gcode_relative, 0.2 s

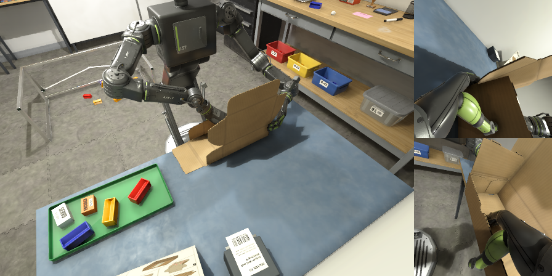R 419 -37 24, -19 6 -98, 62 78 -8, 96, tips 16 -8 123, 21 106 124, 4 106 125, -12 107 122, -28 104 102. L 527 140 96, -18 -98 -2, -94 16 31, 96, tips 15 10 122, 21 -104 124, 4 -108 124, -12 -112 119, -28 -105 102. Base. Camera 1060 -405 760, -61 29 -74, 47 88 -4

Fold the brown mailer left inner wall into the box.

T1 G91 G1 X0.3 Y0.0 Z-0.2 A0.0 B0.0 C0.0 S95.7
T2 G91 G1 X0.1 Y0.0 Z-0.3 A0.0 B0.0 C0.0 S95.3
T2 M100 (thumb) 0.1 2.5 0.4
T2 M100 (index) 0.0 0.9 1.1
T2 M100 (middle) 0.0 1.7 0.7
T2 M100 (ring) 0.0 -0.9 -0.2
T2 M100 (little) 0.0 1.6 0.5
